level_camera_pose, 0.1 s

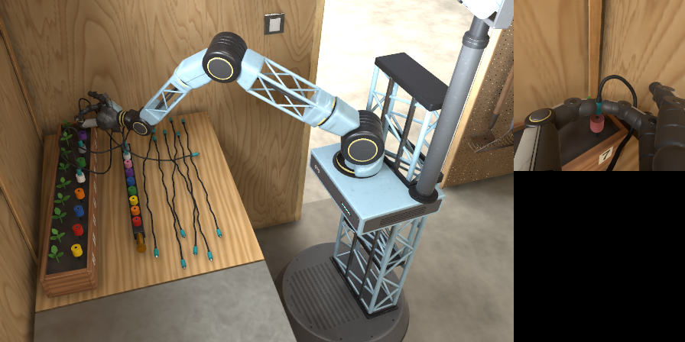R -648 1032 1498, -94 11 31, 31 0 95, 5, tips 0 -16 158, 30 94 177, 0 12 161, -30 94 177. Base. Camera 2073, 1 66 75, 100 -2 0
R338758624406511531531500595005t500500500i500500500m500500500r500500500 B500500500

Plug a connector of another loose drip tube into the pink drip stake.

R338760625406510531532500595000t500513493m500479487
